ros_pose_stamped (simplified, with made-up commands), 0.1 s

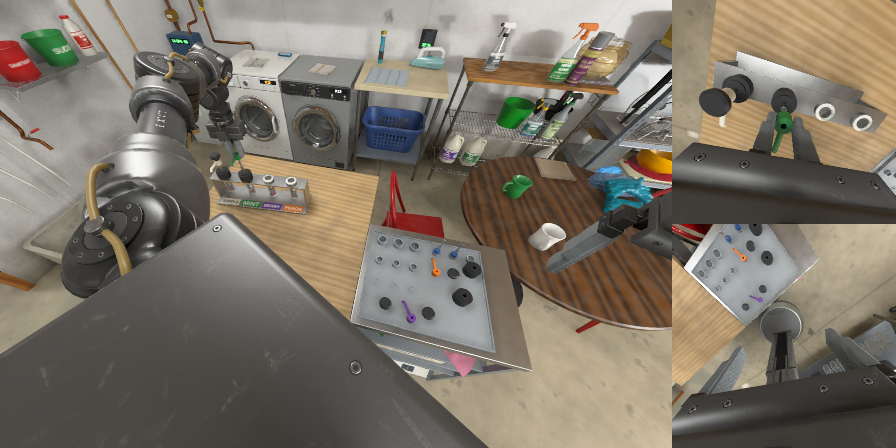R 369 -123 1358, 0 0 -100, 0 -100 0, 110. L 390 789 1088, 0 0 -100, 60 -80 0, 23. Base. Head 42 53. Camera 108 50 1591, 45 40 -80, 66 -75 0
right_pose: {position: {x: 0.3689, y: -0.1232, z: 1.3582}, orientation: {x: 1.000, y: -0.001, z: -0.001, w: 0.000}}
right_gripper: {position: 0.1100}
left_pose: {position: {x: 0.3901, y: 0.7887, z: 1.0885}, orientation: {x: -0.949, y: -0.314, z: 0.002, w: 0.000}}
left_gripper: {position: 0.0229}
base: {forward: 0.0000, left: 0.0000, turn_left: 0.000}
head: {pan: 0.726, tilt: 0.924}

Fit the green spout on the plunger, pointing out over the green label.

right_pose: {position: {x: 0.3673, y: -0.1233, z: 1.3587}, orientation: {x: 1.000, y: -0.001, z: 0.000, w: 0.000}}
left_pose: {position: {x: 0.3888, y: 0.7890, z: 1.0841}, orientation: {x: -0.949, y: -0.314, z: 0.000, w: 0.000}}
left_gripper: {position: 0.0171}
